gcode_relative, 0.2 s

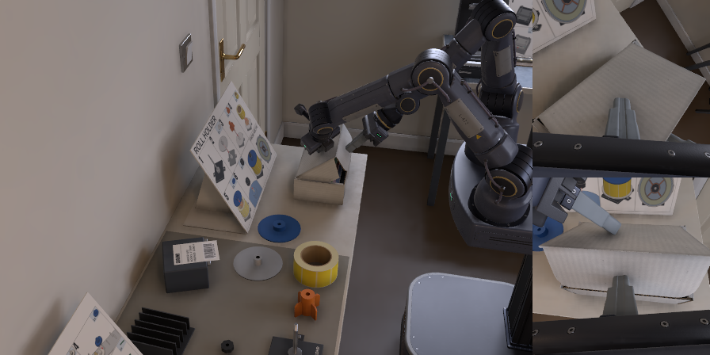R 490 5 136, 67 13 -73, 18 -98 -1, 0. L 583 32 139, 9 -59 -80, -68 -63 38, 0. Base. Camera 385 1613 1141, 18 -80 -57, -98 -22 0

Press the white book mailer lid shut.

T1 G91 G1 X4.2 Y0.4 Z-7.4 A0.1 B-1.2 C0.1 S0.0
T2 G91 G1 X-2.7 Y0.1 Z-2.8 A0.0 B0.0 C0.0 S0.1
